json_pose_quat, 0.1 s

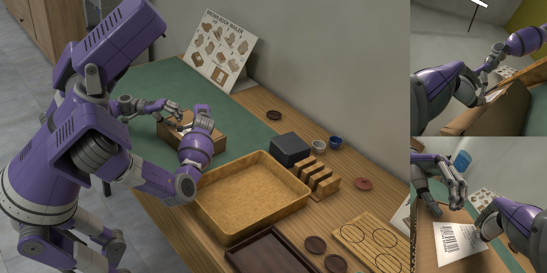R 482 258 897, 15 49 -86, 25 82 51, 10, tips 16 35 124, 21 60 126, 4 61 125, -12 61 121. L 390 264 908, 70 -47 -53, -44 30 -85, 24, tips 15 -27 125, 21 -66 125, 4 -67 126, -12 -67 121. Base. Camera 69 -1093 1894, 25 76 -60, 96 -28 4
{"right": {"position": [0.482, 0.258, 0.897], "rotation": [0.040, 0.140, 0.954, 0.262], "gripper": 0.010, "thumb": [0.016, 0.035, 0.124], "index": [0.021, 0.060, 0.126], "middle": [0.004, 0.061, 0.125], "ring": [-0.012, 0.061, 0.121]}, "left": {"position": [0.390, 0.264, 0.908], "rotation": [0.228, -0.411, 0.773, -0.425], "gripper": 0.024, "thumb": [0.015, -0.027, 0.125], "index": [0.021, -0.066, 0.125], "middle": [0.004, -0.067, 0.126], "ring": [-0.012, -0.067, 0.121]}, "base": [0.000, 0.000, 0.000]}

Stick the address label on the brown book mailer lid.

{"right": {"position": [0.481, 0.257, 0.890], "rotation": [0.038, 0.141, 0.955, 0.257], "gripper": 0.028, "thumb": [0.015, 0.018, 0.127], "index": [0.021, 0.060, 0.125]}, "left": {"position": [0.387, 0.274, 0.908], "rotation": [0.226, -0.413, 0.775, -0.422], "thumb": [0.015, -0.027, 0.124]}}
